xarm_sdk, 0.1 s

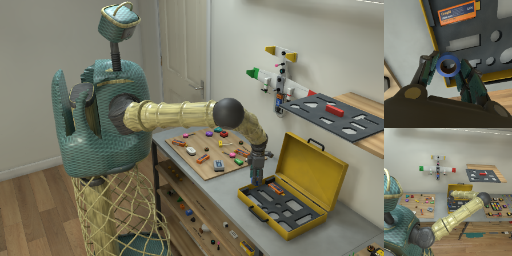R 686 -277 100, 1 0 -100, -18 -98 0, 48. Base. Camera 80 -1703 1188, 17 87 -46, 98 -20 -2
arm.set_servo_cartesian([685.5, -277.4, 100.1, -179.7, -0.3, -10.5])
arm.set_gripper_position(367)
base.move(0.0, 0.0, 0.0)

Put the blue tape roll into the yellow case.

arm.set_servo_cartesian([688.8, -332.9, 99.6, -180.2, -0.4, -6.0])
arm.set_gripper_position(294)
base.move(-0.1, 0.0, 0.0)
